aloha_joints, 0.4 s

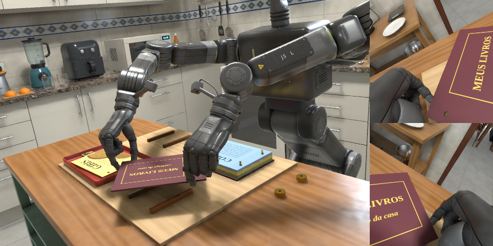R joints 102 16 -108 59 -94 43 -130, 695 -36 78, -1 25 -97, 100 9 1, 21, tips 14 22 124, 14 72 126, 6 44 68, -10 41 61, -21 40 55. L joints 114 36 -121 86 75 -45 69, 637 184 77, 2 -13 -99, -100 -9 -1, 21, tips 14 -21 124, 14 -70 126, 6 -43 69, -10 -41 61, -21 -40 55. Torso joints 240. Base. Camera 1058 671 395, -61 -74 -29, -75 65 -12
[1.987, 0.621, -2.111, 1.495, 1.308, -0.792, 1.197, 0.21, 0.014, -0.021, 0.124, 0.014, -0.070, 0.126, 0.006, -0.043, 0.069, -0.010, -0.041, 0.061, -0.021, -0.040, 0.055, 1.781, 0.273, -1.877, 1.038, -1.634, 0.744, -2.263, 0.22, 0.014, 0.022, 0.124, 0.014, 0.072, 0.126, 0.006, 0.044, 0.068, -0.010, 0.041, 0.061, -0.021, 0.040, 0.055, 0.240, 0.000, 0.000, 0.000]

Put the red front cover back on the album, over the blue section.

[1.996, 0.660, -2.108, 1.545, 1.300, -0.766, 1.150, 0.06, 0.016, -0.027, 0.123, 0.015, -0.065, 0.125, 0.006, -0.043, 0.069, -0.010, -0.041, 0.061, -0.021, -0.040, 0.056, 1.840, 0.323, -1.940, 1.226, -1.761, 0.758, -2.000, 0.06, 0.015, 0.027, 0.124, 0.015, 0.065, 0.125, 0.006, 0.044, 0.068, -0.010, 0.041, 0.061, -0.020, 0.040, 0.056, 0.240, 0.000, 0.000, 0.000]
